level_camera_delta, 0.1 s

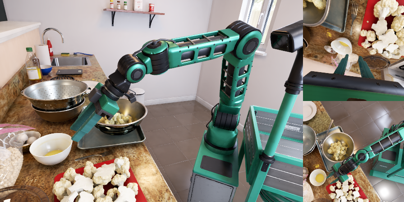R -223 346 497, -63 76 -17, 42 14 -90, 41. Camera 1418, 2 41 91, 100 -6 0

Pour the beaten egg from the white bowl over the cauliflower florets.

R479525508513491502500
